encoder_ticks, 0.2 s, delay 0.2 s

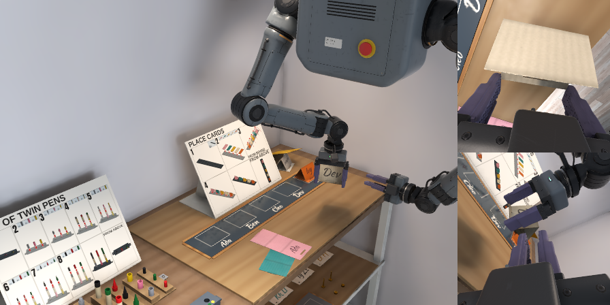R joints 17 28 -86 64 -6 54 -59, 238 21 187, 1 100 1, 29 -1 96, 16. L joints -28 13 -19 106 -13 -76 57, 211 160 142, -3 -2 -100, 36 -93 1, 89. Torso joints 786. Base. Camera -1273 -601 1004, 70 58 -42, 65 -76 1
2239,2363,1071,2778,1985,2658,1376,16,1729,2191,1828,3255,1902,1178,2693,89,786,0,0,2048

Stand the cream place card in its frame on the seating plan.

2214,2321,1210,2712,1763,2662,1810,16,1767,2023,2092,3121,1955,1237,2797,82,786,0,0,2048
